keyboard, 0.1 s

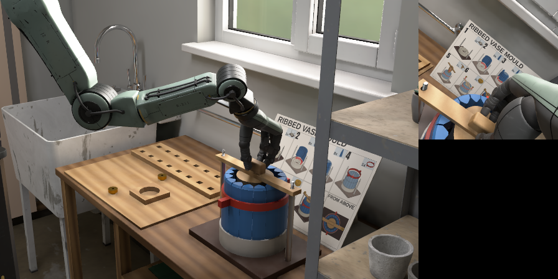R 126 564 1329, -6 100 -4, 79 7 61, 29, tips 19 31 149, 31 79 150, 8 79 150, -13 51 69. Camera 814, 0 35 94, 100 0 0

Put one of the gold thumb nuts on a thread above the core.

> r8 z18 thumb 0 -1 0 index 0 2 0 middle 0 2 0 ring 0 0 2
